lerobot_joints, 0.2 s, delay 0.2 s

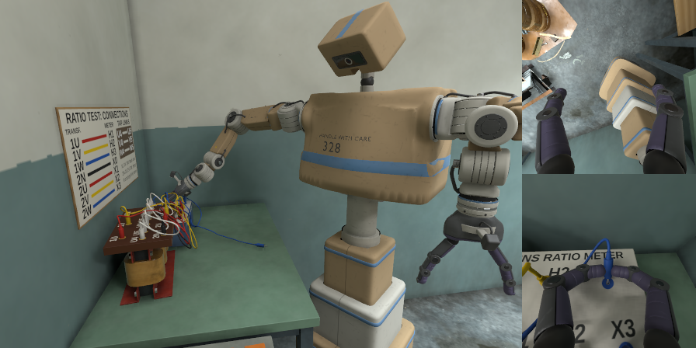R joints 66 90 -122 83 13 -28 -152, 337 -767 122, 60 -57 -56, -68 -73 2, 6, tips 0 -12 130, 0 10 131. L joints 102 60 -104 141 -83 0 -71, 251 331 182, 0 0 -100, 47 -88 0, 126, tips 0 75 146, 0 -74 147. Torso joints 533. Base. Camera 880 400 531, -69 -69 -23, -70 71 -3
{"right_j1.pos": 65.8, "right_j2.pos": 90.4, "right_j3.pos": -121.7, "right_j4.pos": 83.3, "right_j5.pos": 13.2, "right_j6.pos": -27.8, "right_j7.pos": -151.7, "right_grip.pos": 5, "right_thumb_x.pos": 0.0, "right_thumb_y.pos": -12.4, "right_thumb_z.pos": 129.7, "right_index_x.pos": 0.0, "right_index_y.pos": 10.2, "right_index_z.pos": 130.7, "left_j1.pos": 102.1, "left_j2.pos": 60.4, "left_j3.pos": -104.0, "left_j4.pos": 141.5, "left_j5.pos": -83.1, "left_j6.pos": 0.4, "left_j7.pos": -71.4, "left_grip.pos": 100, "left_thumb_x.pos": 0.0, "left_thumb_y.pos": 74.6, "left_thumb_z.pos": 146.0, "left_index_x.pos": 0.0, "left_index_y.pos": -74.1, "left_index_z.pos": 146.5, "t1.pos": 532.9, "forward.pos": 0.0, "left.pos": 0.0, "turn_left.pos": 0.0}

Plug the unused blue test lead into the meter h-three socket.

{"right_j1.pos": 65.9, "right_j2.pos": 90.6, "right_j3.pos": -121.5, "right_j4.pos": 83.7, "right_j5.pos": 13.1, "right_j6.pos": -28.1, "right_j7.pos": -151.9, "right_grip.pos": 0, "right_thumb_x.pos": 0.0, "right_thumb_y.pos": 2.6, "right_thumb_z.pos": 119.7, "right_index_x.pos": 0.0, "right_index_y.pos": -12.8, "right_index_z.pos": 113.7, "left_j1.pos": 102.2, "left_j2.pos": 60.4, "left_j3.pos": -103.9, "left_j4.pos": 141.5, "left_j5.pos": -83.1, "left_j6.pos": 0.5, "left_j7.pos": -71.4, "left_grip.pos": 100, "left_thumb_x.pos": 0.0, "left_thumb_y.pos": 74.6, "left_thumb_z.pos": 146.0, "left_index_x.pos": 0.0, "left_index_y.pos": -74.1, "left_index_z.pos": 146.5, "t1.pos": 532.7, "forward.pos": 0.1, "left.pos": 0.0, "turn_left.pos": 0.0}
